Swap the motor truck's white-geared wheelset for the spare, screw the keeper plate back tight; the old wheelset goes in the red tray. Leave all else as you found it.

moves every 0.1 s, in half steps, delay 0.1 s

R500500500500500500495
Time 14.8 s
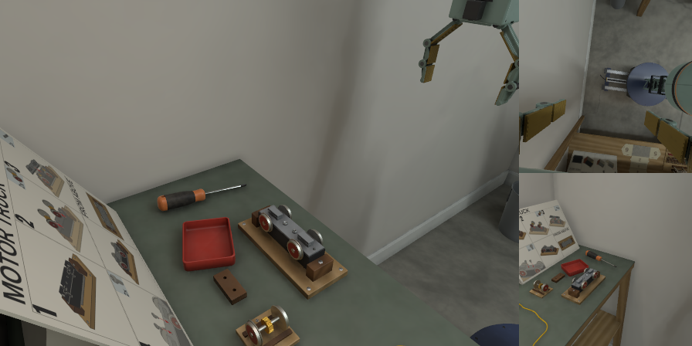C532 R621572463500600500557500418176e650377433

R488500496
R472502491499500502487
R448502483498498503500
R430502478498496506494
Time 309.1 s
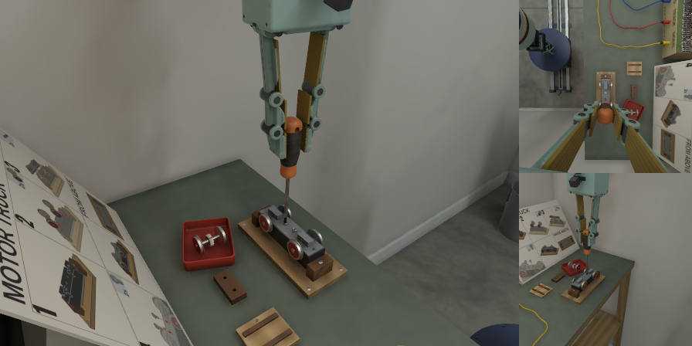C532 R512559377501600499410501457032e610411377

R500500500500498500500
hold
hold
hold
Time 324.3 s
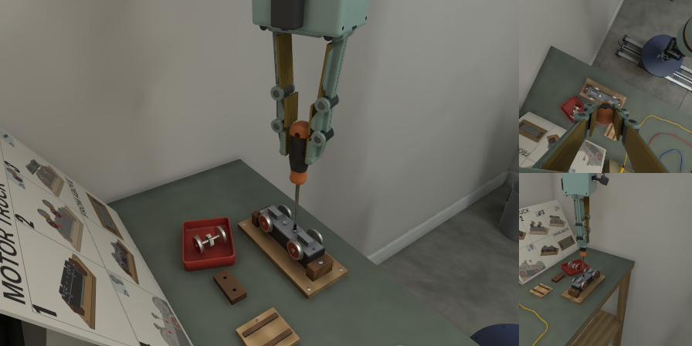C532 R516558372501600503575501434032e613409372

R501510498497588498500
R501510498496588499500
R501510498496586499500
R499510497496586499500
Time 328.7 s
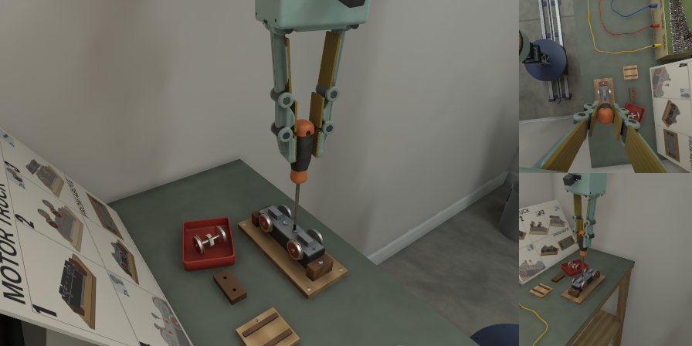C532 R516558372501600497409499458032e614408375

R500500500500416500500
R500500500501416498500
R500500500500416500500
R500500500500416500500
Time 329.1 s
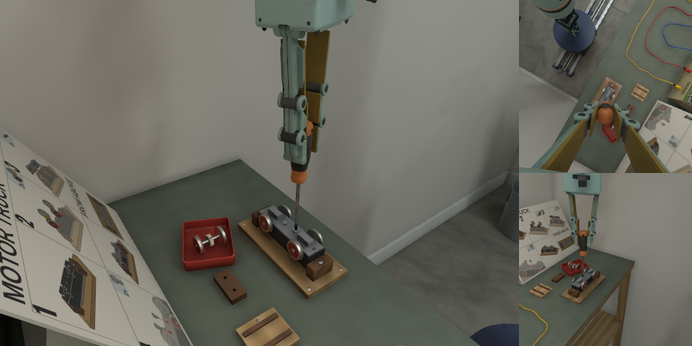C532 R516558372503600498452500412032e612409375

R500500500500416500500
R500500500500416500500
R500500500500416500500
R500500500500416500500
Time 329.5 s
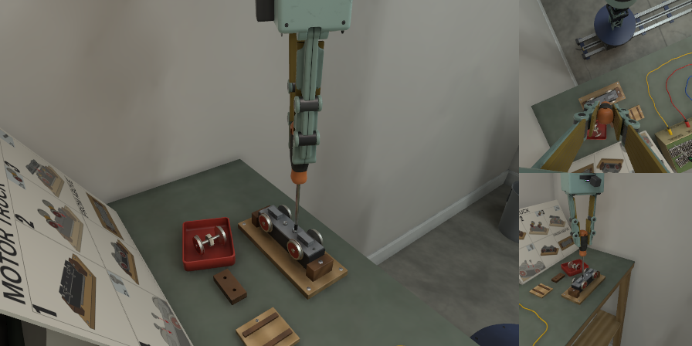C532 R516558372504600500513500401032e612410374

R500500500500418500500
R500500500500418500500
R500500500500416500500
R500500500501416498500
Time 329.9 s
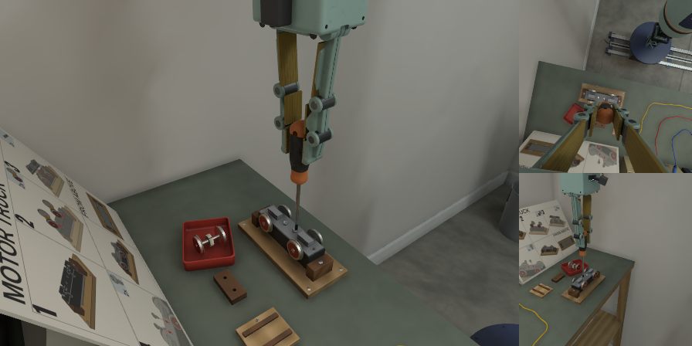C532 R516558372503600502569499428032e612409373

R500500500501416498500
R500500500500416500500
R500500500500416500500
R500500500500416500500
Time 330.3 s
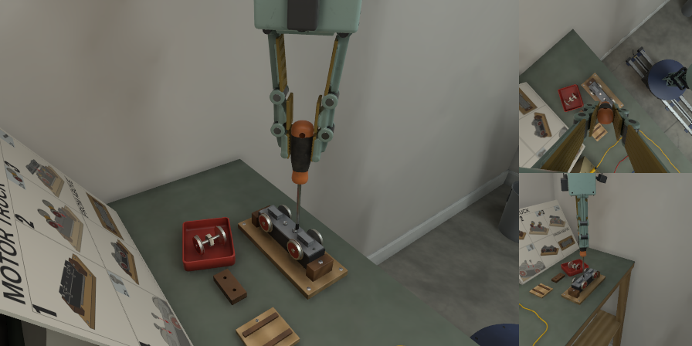C532 R516558372502600504598499482032e613409372

R500500500500418500500
R502500501500420500500
R500504500500444500500
R500508500
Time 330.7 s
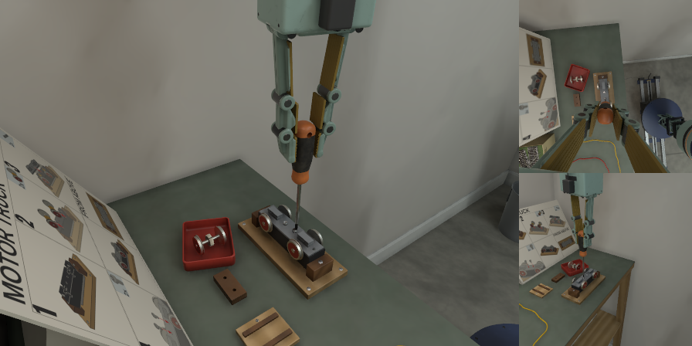C532 R516558372499600504591500541032e614408372

R500510500501520498500
R500510500501558498500
R500510500500568500500
R500510500500542500500
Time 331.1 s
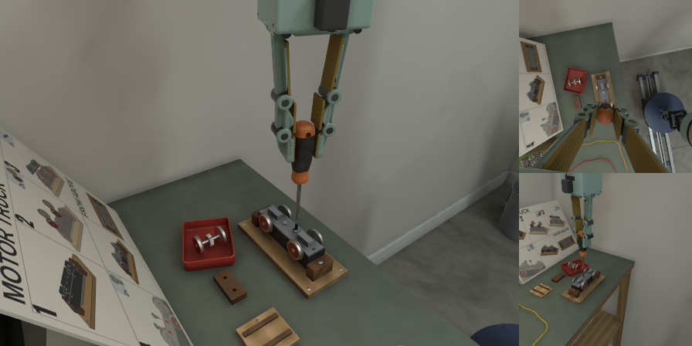C532 R516558372500600504598499520032e614408372

hold
hold
R499504502500490500500
R498500503499476502500
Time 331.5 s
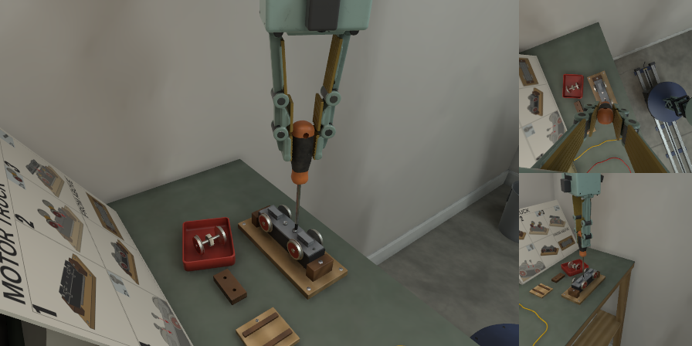C532 R516558372500600504599499510032e613408372

R498498503499454502500
R500498500502442501500
R500502500502458501500
R500506500
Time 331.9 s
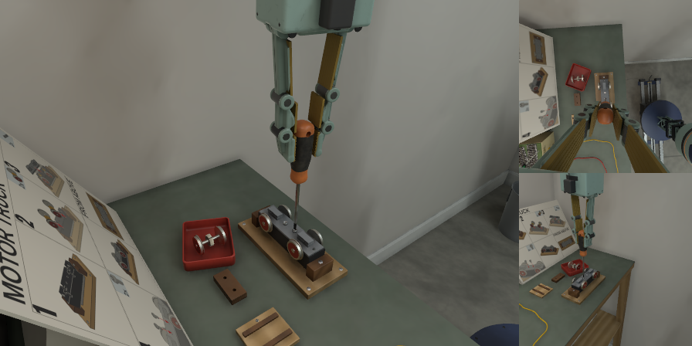C532 R515558372499600504590500543032e614408373

R500508500
R500508500500506500500
R500508500500534500500
R500508500500566500500
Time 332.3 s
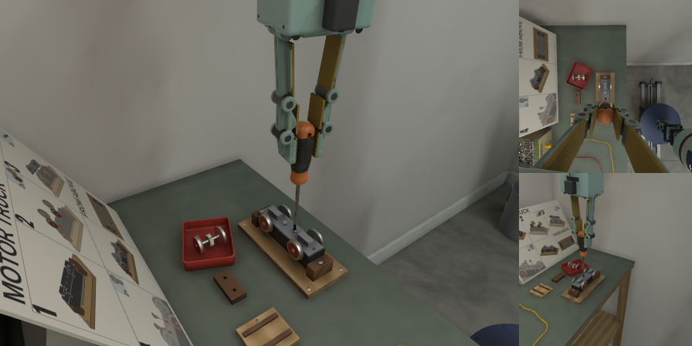C532 R515558372498600503591500542032e615408373

R500508500500562500500
R500508500500532500500
hold
hold
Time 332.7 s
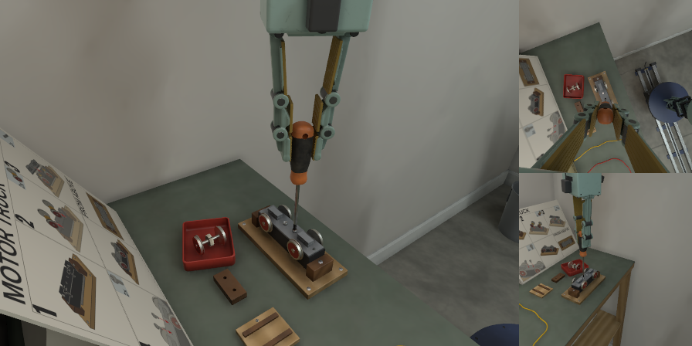C532 R515558372499600504600500509032e614408372

hold
R500508500500536500500
R500508500500570500500
R500508500500582500500
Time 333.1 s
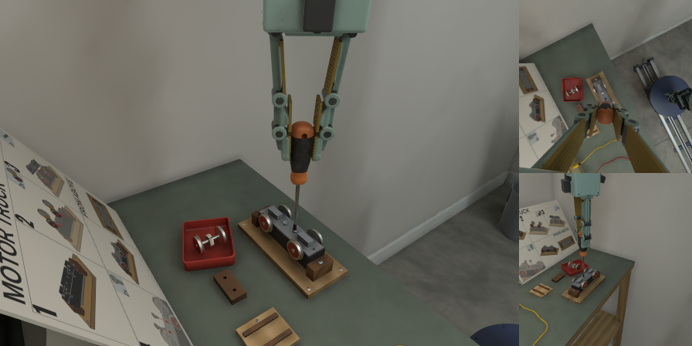C532 R515558372500600504600500492032e614408372

R500508500499584502500
R500508500499586502500
R500508500499586502500
R500508500499586502500
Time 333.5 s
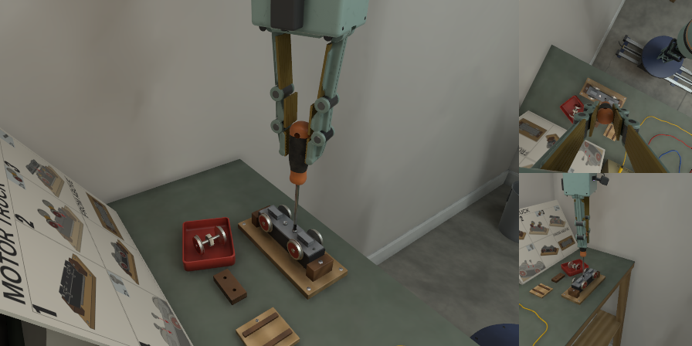C532 R515558372502600503577500436032e612409373

R500508500499588502500
R498508499499588502500
R498508499500586500500
R500508500499586502500
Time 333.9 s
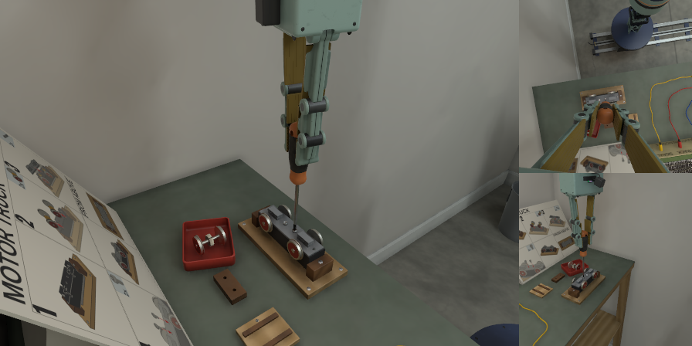C532 R515558372503600502523501403032e612410373

R499508502499586502500
R499508502499586502500
R498508499502586501500
R500508500502588501500
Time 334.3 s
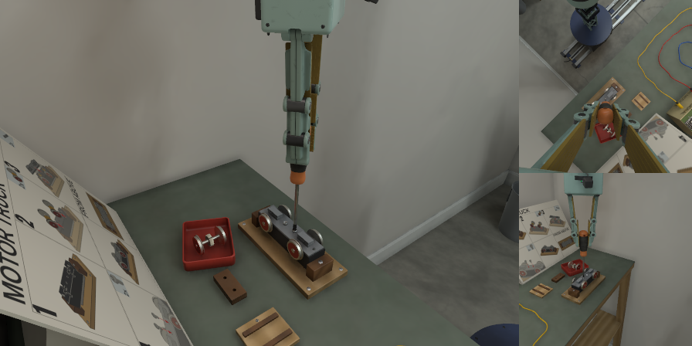C532 R515558372503600499461501408032e612410374

R500508500501588503500
R499508502499586502500
R497508501500586500500
R500508500502586501500
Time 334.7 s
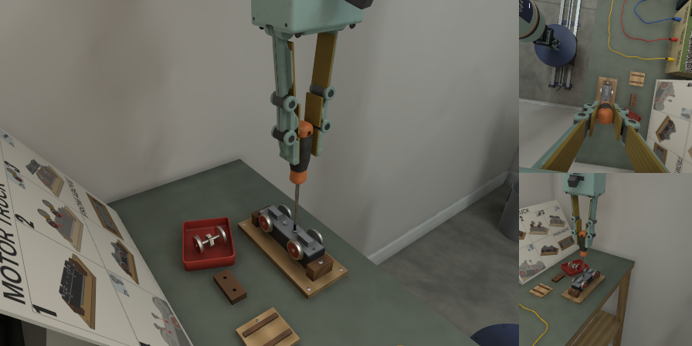C532 R515558372502600498414501449032e612409375

R500510500502584501500
R500510500502584501500
R499510502500584500500
R500508500502584501500
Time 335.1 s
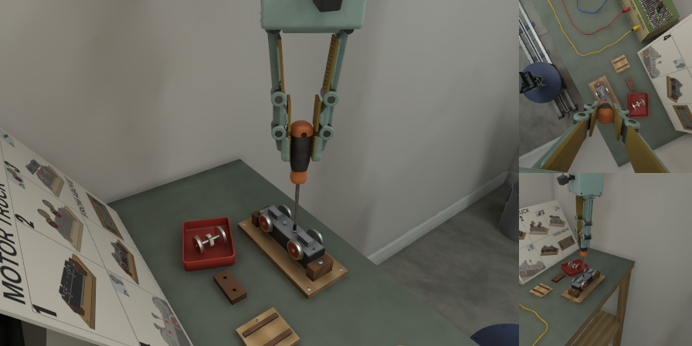C532 R515558372501600498400501508032e613409375

R500508500502584501500
R500508500502582501500
R500510500500582500500
R499510502500582500500
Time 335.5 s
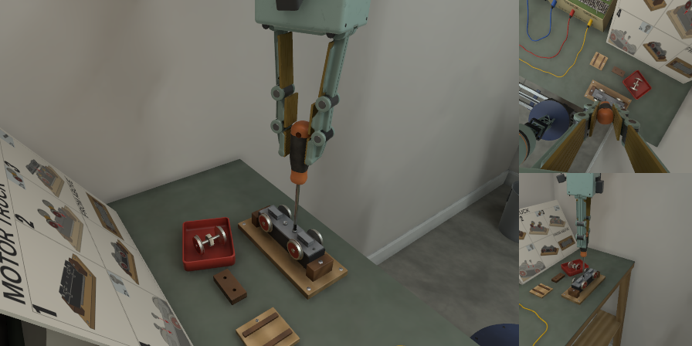C532 R515558372498600498428500569032e614408375

R499508502501582498500
R500508500502580501500
R502508501502554501500
R500508500500522500500
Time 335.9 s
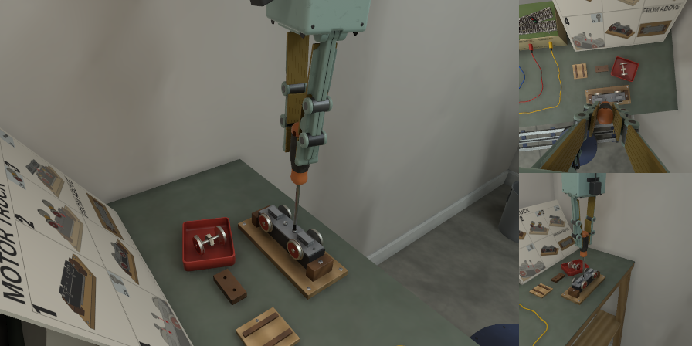C532 R515558372497600499470500595032e615408374

hold
hold
R500504500
R500500500500496500500
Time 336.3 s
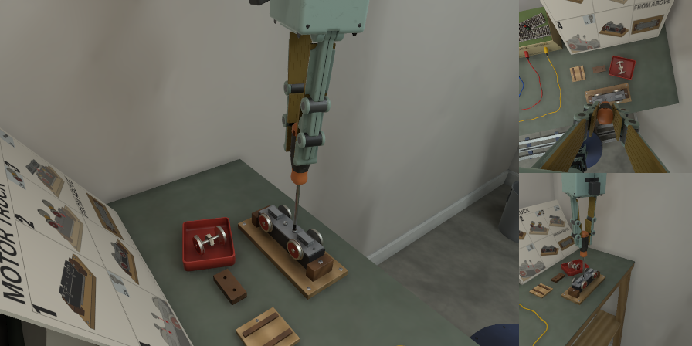C532 R515558372498600499474500597032e615408374

R502498501500468500500
R502498501500438500500
R499498502500424500500
R500500500500422500500
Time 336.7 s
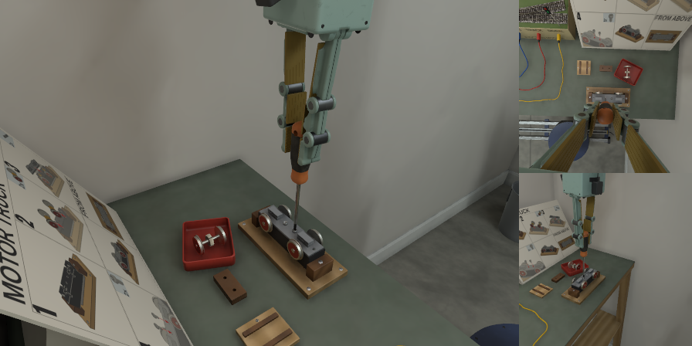C532 R515558372498600499446500584032e615407374

R500500500498422499500
R498500499500420500500
R498500499500420500500
R501500498500420500500
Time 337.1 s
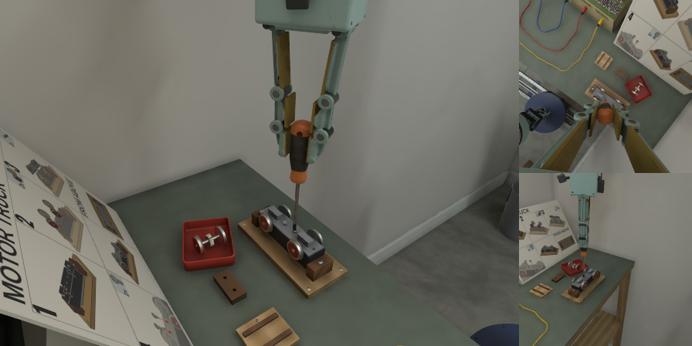C532 R515558372499600497408500539032e614408375

R500500500500418500500
R500500500500418500500
R500500500501418498500
R500500500500418500500
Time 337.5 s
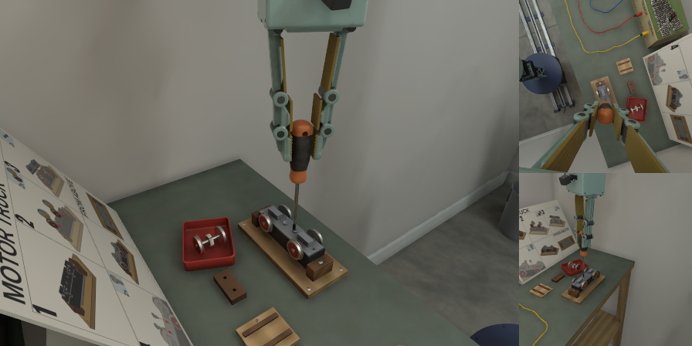C532 R515558372501600498402500479032e613409375

R500500500500418500500
R502500501500418500500
R500500500500416500500
R500500500500416500500
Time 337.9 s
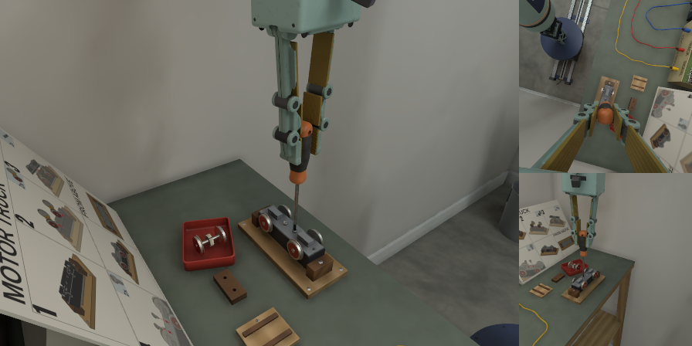C532 R515558372502600498433500426032e612409375

R500500500500416500500
R500500500501414498500
R500500500500414500500
R499500502500416500500
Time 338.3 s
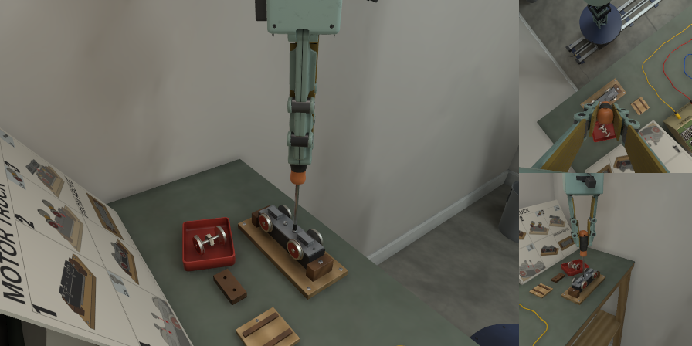C532 R515558372503600500490501400032e612410374

R500498500500416500500
R500500500500416500500
R500500500500414500500
R500500500500416500500
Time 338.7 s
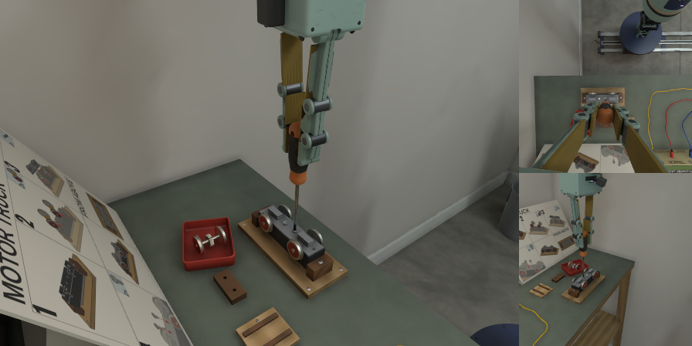C532 R515558372502600502551501414032e612409373

R500500500500418500500
R500500500500418500500
R500498500500418500500
R500500500500418500500
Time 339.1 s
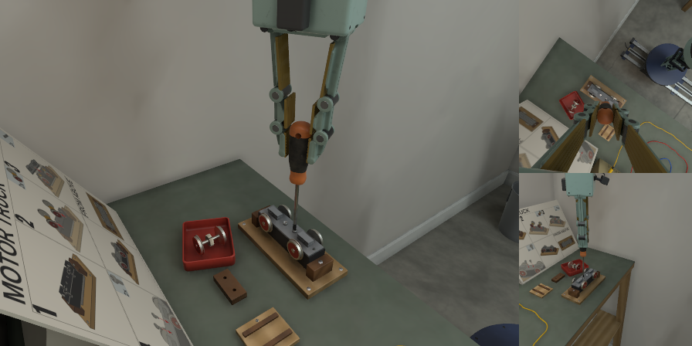C532 R515558372501600503592501461032e613409373

R500502500500440500500
R500508500500474500500
R500508500500516500500
R500508500500554500500
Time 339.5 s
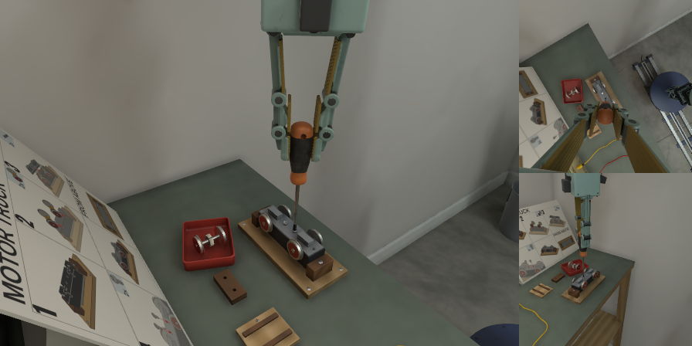C532 R515558372500600503600500493032e614408373

R500508500500568500500
R500506500500546500500
hold
hold
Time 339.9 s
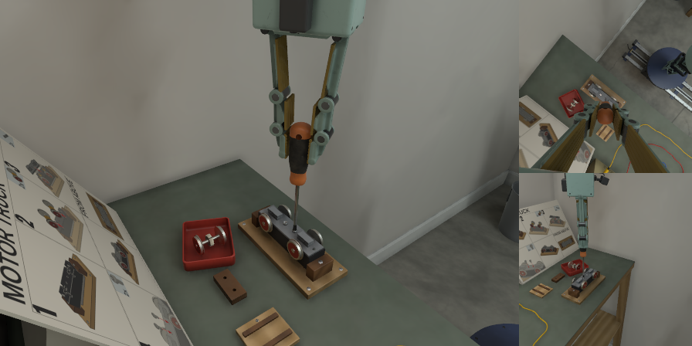C532 R515559372501600503591500458032e613409373

R500506500500506500500
R500506500500536500500
R500506500500566500500
R500506500499582502500
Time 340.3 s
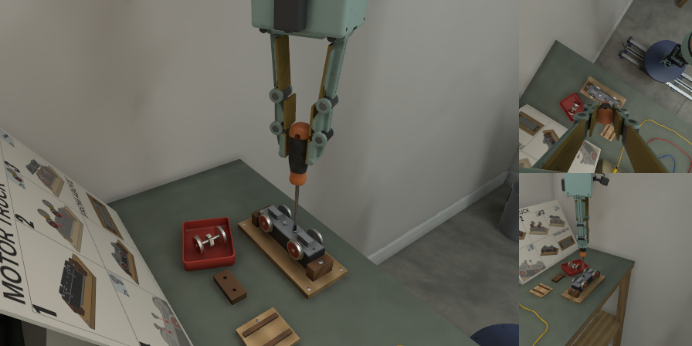C532 R515559372501600503582500443032e613409373

R500506500499586502500
R500506500499588502500
R500506500500588500500
R500506500499588502500
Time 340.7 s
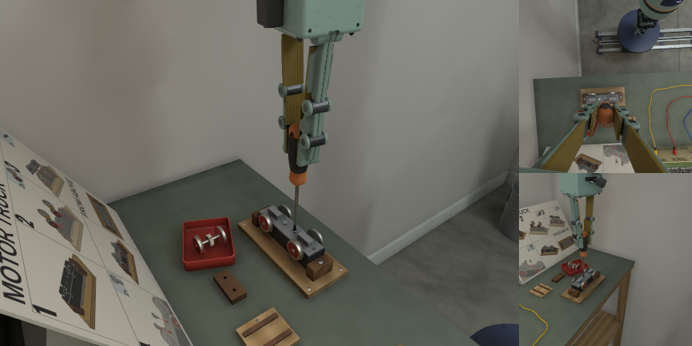C532 R515559372502600502533501405032e612409373

R500506500499586502500
R499506502499586502500
R497506501500584500500
R497506501500584500500
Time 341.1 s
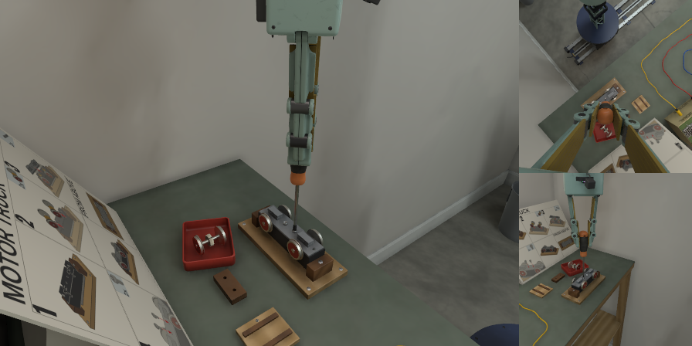C532 R515559372503600500471501404032e612409374

R500506500502584501500
R500506500501584503500
R500506500501584503500
R499506502500586500500
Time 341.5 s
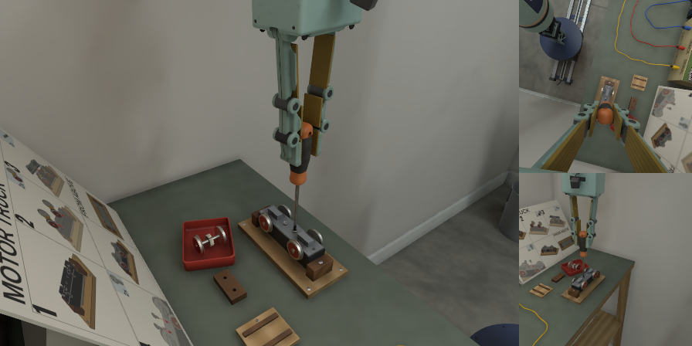C532 R515559372502600499416501445032e612409374

R499506502500584500500
R500506500502584501500
R500506500502584501500
R500506500502584501500
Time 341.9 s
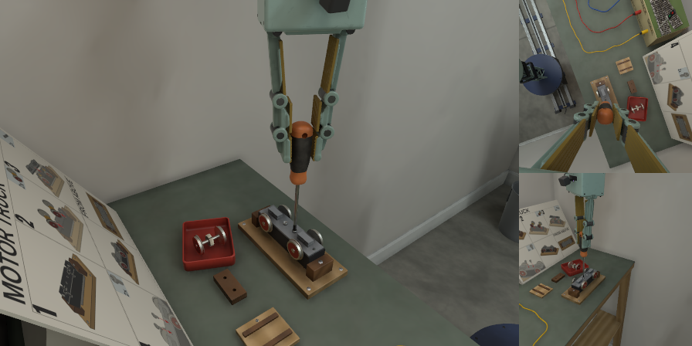C532 R515559372501600498400501504032e613409375

R499506502500584500500
R500506500500584500500
R500506500502582501500
R500506500502582501500
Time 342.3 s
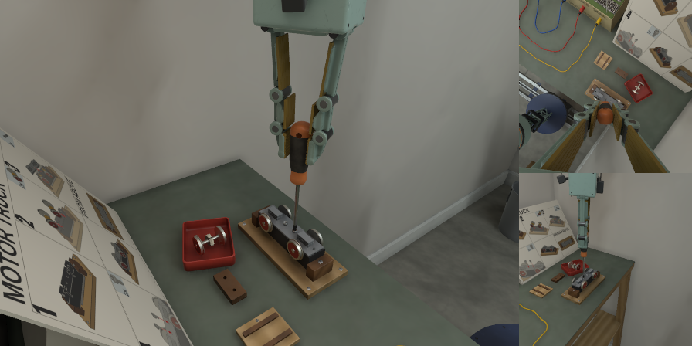C532 R515559372499600498416501555032e613409375

R500506500500582500500
R499506502500580500500
R502506501500576500500
R500506500500548500500
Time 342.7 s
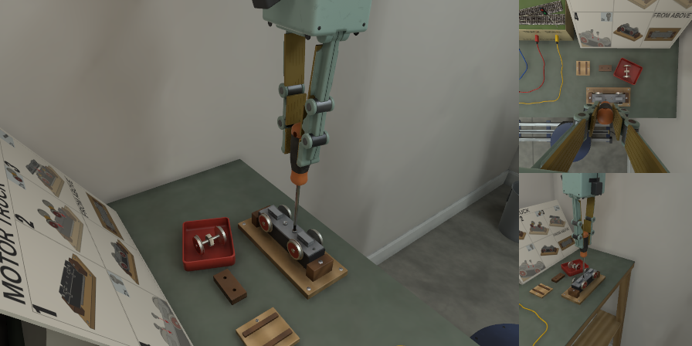C532 R515559372498600499461500592032e614408374

hold
R500506500500504500500
hold
hold
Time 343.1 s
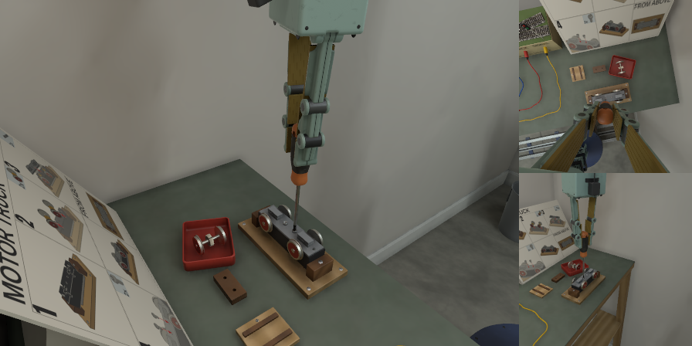C532 R515559372498600499474500597032e614408374

R500502500
R500498500500494500500
R500496500500466500500
R499496502500436500500
R499498502500422500500
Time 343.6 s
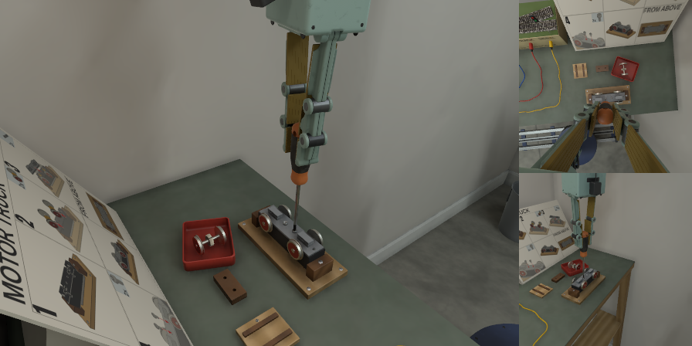C532 R515558372498600499458500591032e615408374

R500500500498420499500
R500500500500420500500
R500500500500420500500
R501500498500420500500
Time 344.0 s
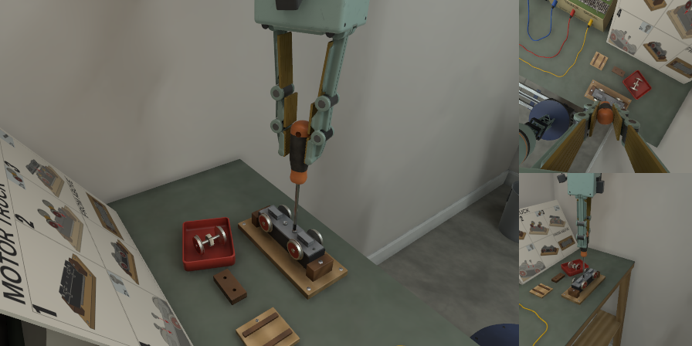C532 R515558372499600498414500551032e614408375

R500500500500420500500
R500500500500418500500
R500500500500418500500
R500500500501420498500
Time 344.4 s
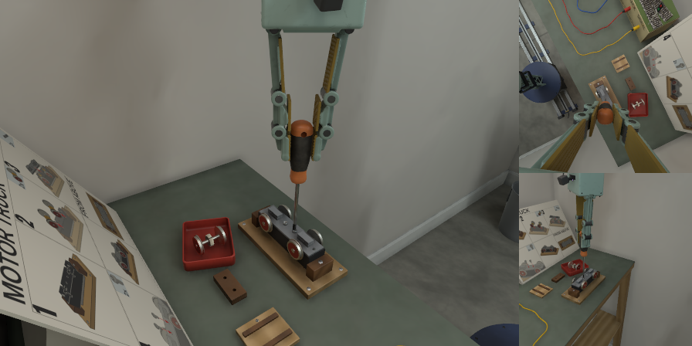C532 R515558372501600498400500493032e613409375

R500500500500418500500
R500500500500416500500
R502500501500416500500
R500500500500416500500
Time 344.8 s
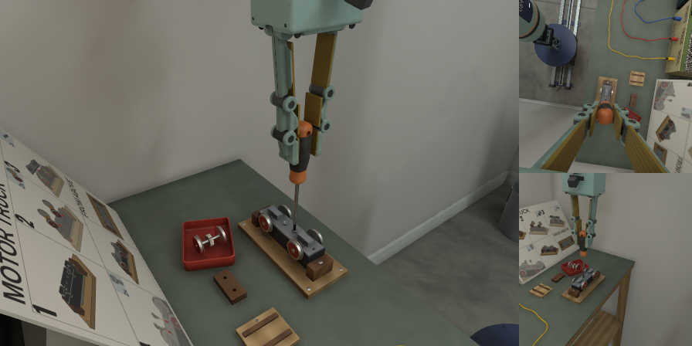C532 R515558372502600499428501430032e612409374

R500500500500416500500
R500498500500418500500
R500498500500416500500
R500498500500416500500
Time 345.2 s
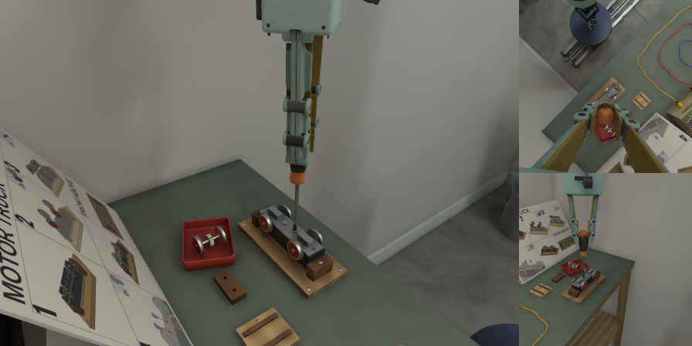C532 R515558372502600500475501403032e612409374

R500500500500416500500
R500500500500416500500
R499500502500416500500
R499500502500418500500
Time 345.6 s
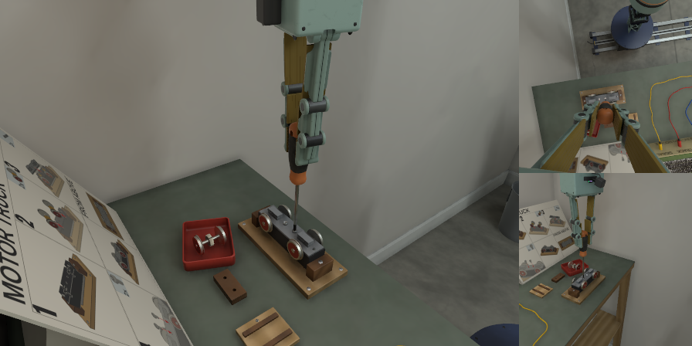C532 R515558372502600501545500411032e612409373

R500500500500418500500
R501500498502418501500
R500500500502418501500
R500500500500420500500
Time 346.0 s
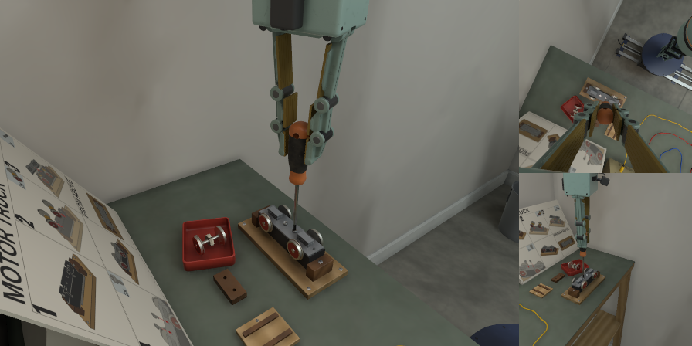C532 R515558372501600503584501446032e613409373

R500500500500420500500
R500500500500420500500
R500498500500418500500
R500500500501418498500
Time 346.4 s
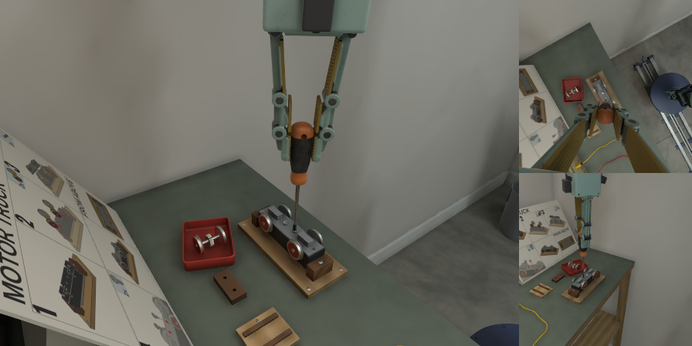C532 R515558372499600503600501504032e614408373

R500500500500428500500
R500504500500458500500
R500508500500494500500
R500508500500536500500
